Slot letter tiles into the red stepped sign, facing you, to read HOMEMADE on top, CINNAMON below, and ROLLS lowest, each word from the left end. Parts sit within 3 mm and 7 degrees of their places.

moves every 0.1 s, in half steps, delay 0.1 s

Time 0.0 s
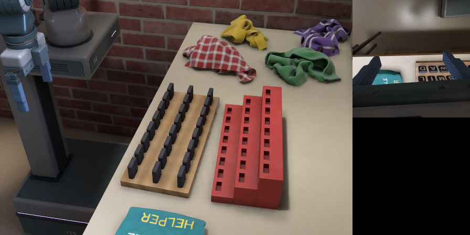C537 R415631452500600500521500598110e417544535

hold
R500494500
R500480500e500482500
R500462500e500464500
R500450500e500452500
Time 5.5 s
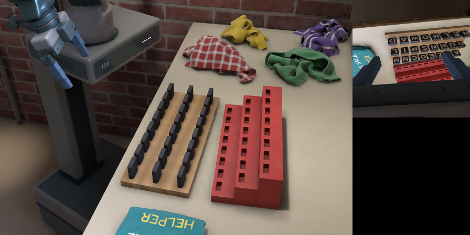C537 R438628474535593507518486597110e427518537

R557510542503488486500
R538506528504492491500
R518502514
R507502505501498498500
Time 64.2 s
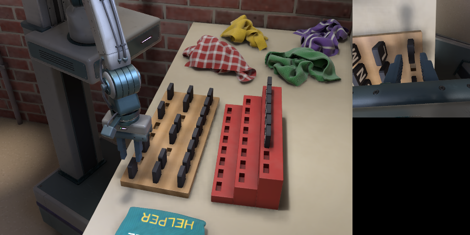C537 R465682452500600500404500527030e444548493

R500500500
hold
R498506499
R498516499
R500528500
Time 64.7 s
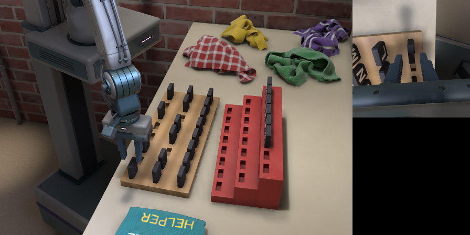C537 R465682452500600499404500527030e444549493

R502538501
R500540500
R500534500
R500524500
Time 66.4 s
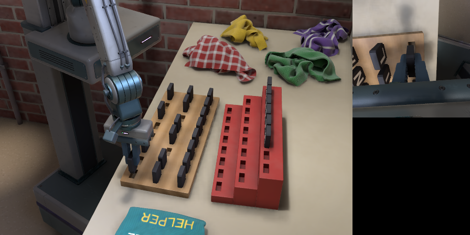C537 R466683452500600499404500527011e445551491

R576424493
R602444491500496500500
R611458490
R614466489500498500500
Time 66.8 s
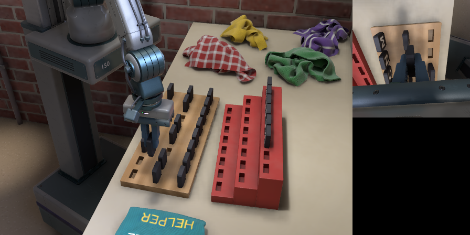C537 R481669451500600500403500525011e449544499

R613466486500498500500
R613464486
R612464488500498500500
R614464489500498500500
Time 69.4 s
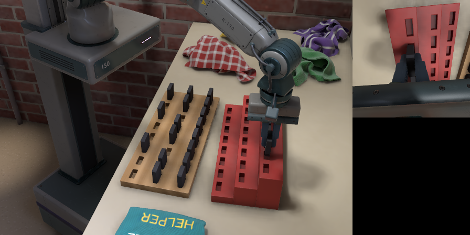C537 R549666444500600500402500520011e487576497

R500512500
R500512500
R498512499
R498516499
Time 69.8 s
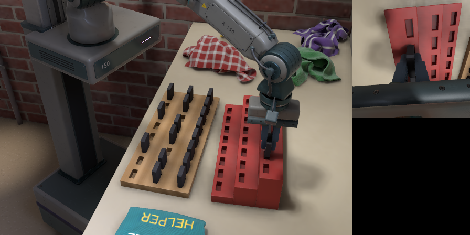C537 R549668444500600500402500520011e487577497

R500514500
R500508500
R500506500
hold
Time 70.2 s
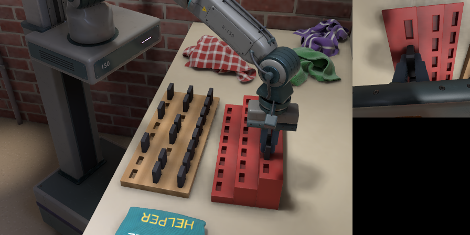C537 R549670444500600500402500520011e487578496

hold
R500504500500500500519
hold
hold
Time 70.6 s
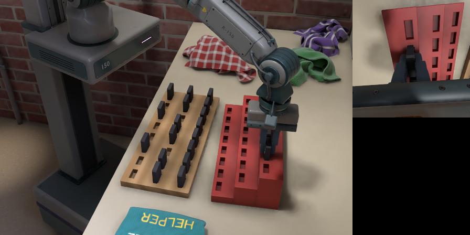C537 R549671444500600500402500520028e487579496

hold
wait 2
R500486500
R498468499
R493442506
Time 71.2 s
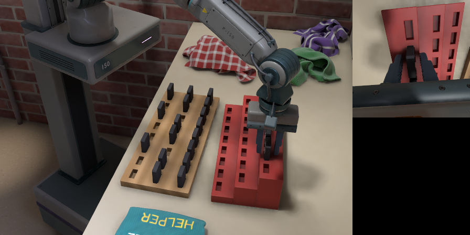C537 R549670444500600500402500520030e487577497

R487430516500502500500
R468444543500504500500
R449474570e466404538
R437506585500504500500e467410541
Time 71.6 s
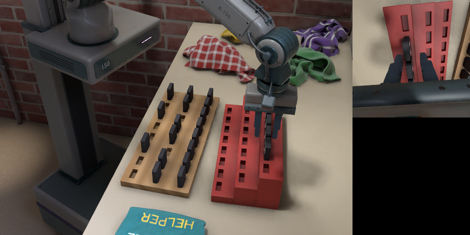C537 R546659447500600499402500521030e484567499

R435522584e471428536
R435534582502504501500e475444531
R435538582
R437538585502502501500
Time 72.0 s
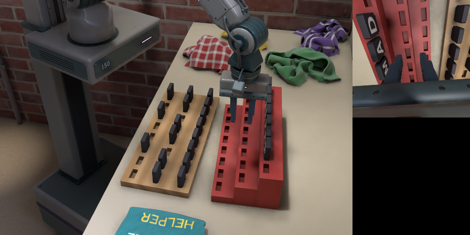C537 R532663466500600500403500524030e476549508

R437538583500502500500
R436540580500504500500
R437542578
R444544572501502503500
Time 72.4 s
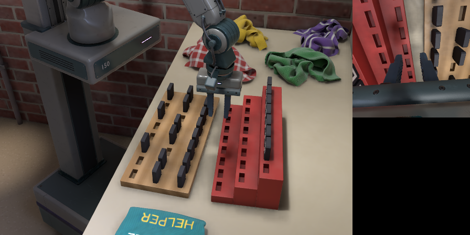C537 R521670480501600499403501525030e474544513

R452548563501502503500
R469544540500504500500
R484536518
R496520505
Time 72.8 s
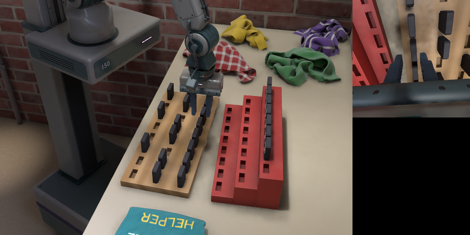C537 R511679493500600500404500527030e476543515

R499508502
hold
hold
hold
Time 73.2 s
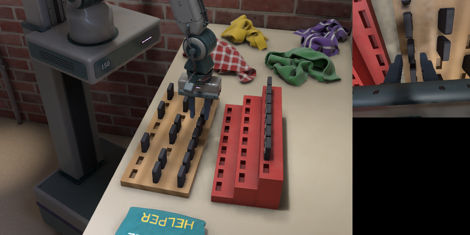C537 R511682493500600500404500528030e477545515

R501510498
R500522500
R500536500
R500540500
R500536500
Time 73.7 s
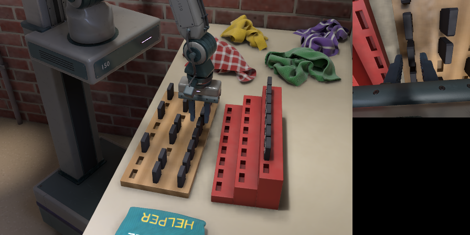C537 R511687493500600500404500528030e480549512

R500528500
R500516500
hold
hold
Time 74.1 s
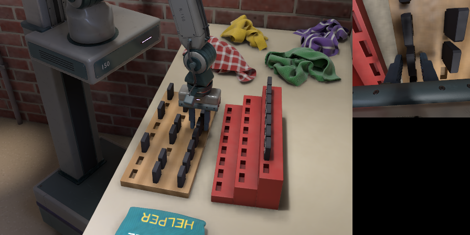C537 R511692493500600500404500528030e482552511

hold
R500500500500500500470
hold
hold
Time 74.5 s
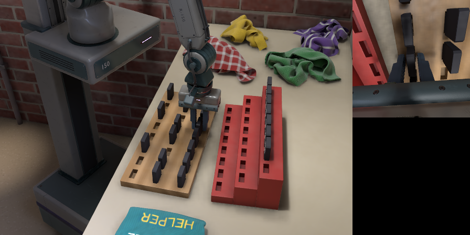C537 R511692493500600500404500528011e482552511

hold
R500492500
R500476500
R500450500
R501420498500498500500
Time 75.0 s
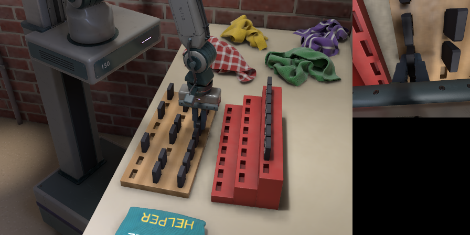C537 R511690493500600500404500528011e481551512

R509404482
R522402461502498501500e456456519
R538414437502498501500e471478503
R549432420500496500500
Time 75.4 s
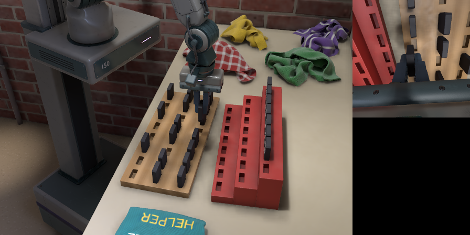C537 R512673490500600499404500527011e472541516

R555444410
R554452405500498500500
R557450404500498500500
R556450406500498500500
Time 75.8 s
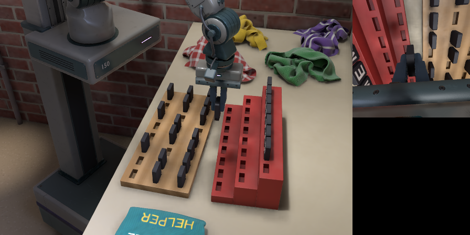C537 R523660473500600500403500525011e471542512

R556450406500498500500
R554452405
R554452405498498499500
R557452404498496499500
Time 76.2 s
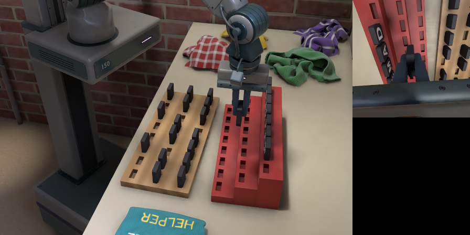C537 R534650454499600500403499523011e475552505

R555472410
R549512418498496499500
R535556443
R517586472
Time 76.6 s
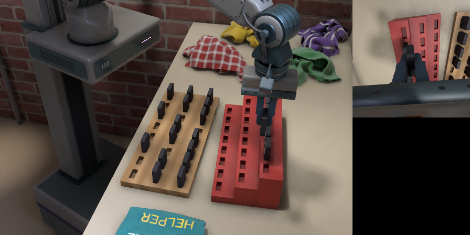C537 R544645436500600500402500521011e483571496

R505588493500498500500
R500568500
R500540500
R500516500
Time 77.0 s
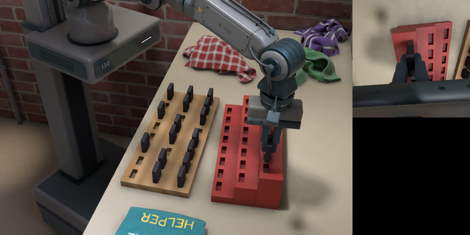C537 R547662432499600500402499520011e487585493

hold
hold
R500502500
R500504500
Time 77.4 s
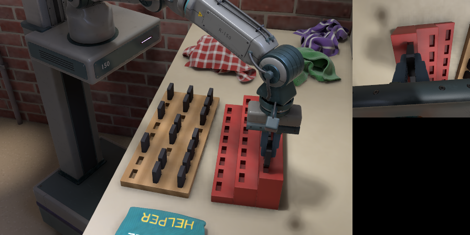C537 R547663432499600500402499520011e486585493

R502508501
R502512501
R502512501
R500512500
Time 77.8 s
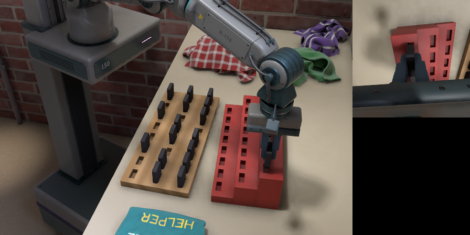C537 R547665432499600500402499520011e487586493

R500510500
R499512502
R500512500
R500512500
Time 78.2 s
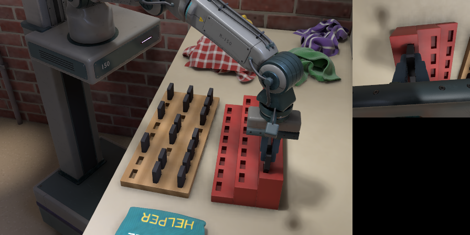C537 R547667433500600500402499520011e487587493

R500510500
R499512502
R500512500
R500512500
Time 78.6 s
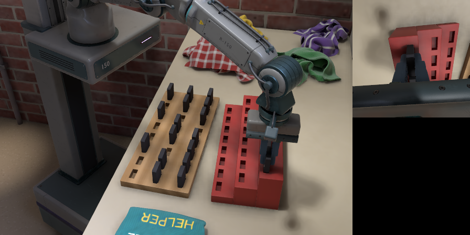C537 R547670433499600500402499520011e487588493

R500510500
R500506500
hold
R500506500500500500500
hold
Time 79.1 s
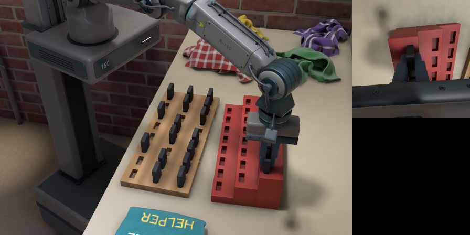C537 R547670433500600500402500520011e487589492

hold
hold
R500500500
hold
hold
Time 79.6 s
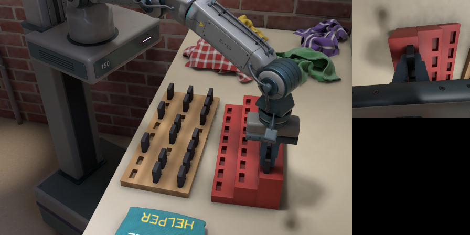C537 R547670433500600500402500520011e487588492

hold
R500500500500500500519
hold
hold
hold
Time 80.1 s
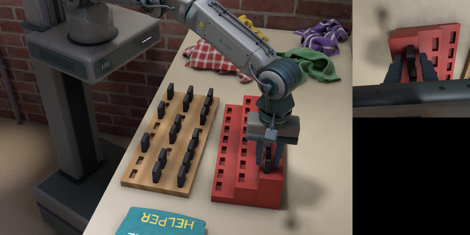C537 R547670433500600500402500520030e487588492

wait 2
R500488500
R499472502
R490444509
R477432519500502500500
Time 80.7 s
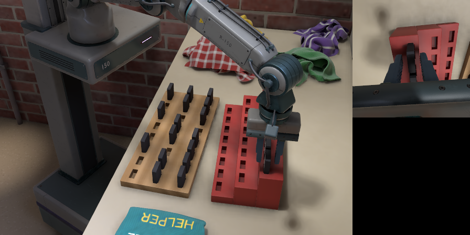C537 R547667433500600500402500520030e487587493

R455448538500504500500
R432484559500504500500
R417516568500504500500
R413532569500504500500
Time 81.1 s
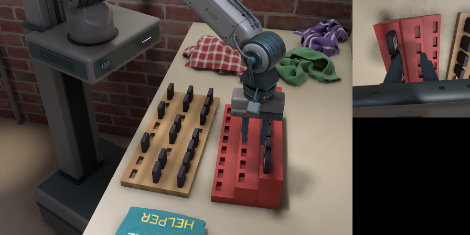C537 R537659441500600499402500522030e480568496

R415542570502504501500
R416544570502504501500
R416546570
R417548568502502501500
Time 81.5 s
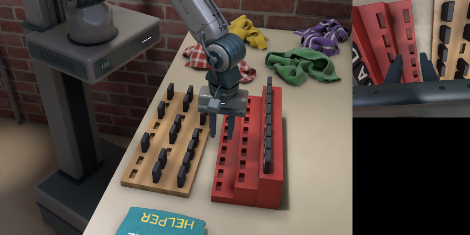C537 R520668455500600499403501525030e471553500

R424552562502504501500
R434552553
R456548536500502500500
R477540519500502500500
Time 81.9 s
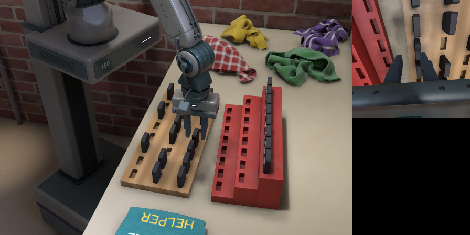C537 R505678467500600500404500526030e467549502

R493524506
R499510502
hold
hold
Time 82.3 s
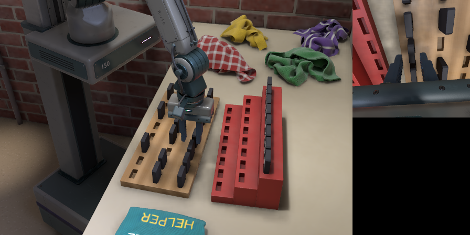C537 R504682468500600500404500527030e468550501

hold
R500510500
R500522500
R498534499
R499538497
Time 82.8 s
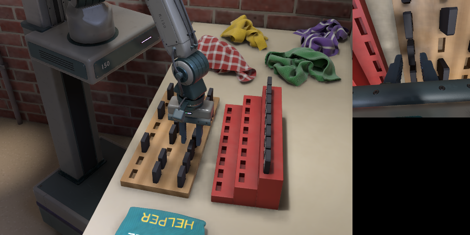C537 R504685468500600500404500527030e468552500

R498536499
R500530500
R500518500
hold
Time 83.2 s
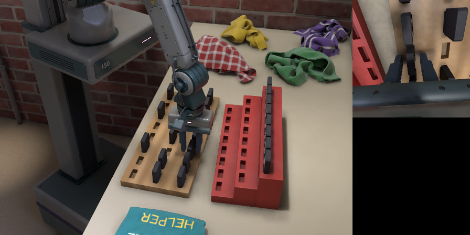C537 R504692468500600500404500527030e471556498

hold
hold
R499500502500500500470
hold
hold
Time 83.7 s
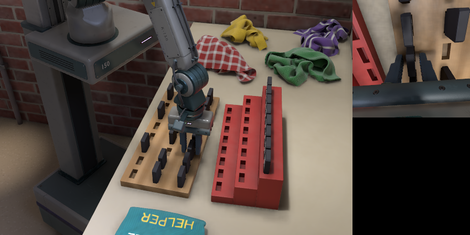C537 R503692468500600500404500527013e471557497

hold
R501490498
R501476498
R500450500
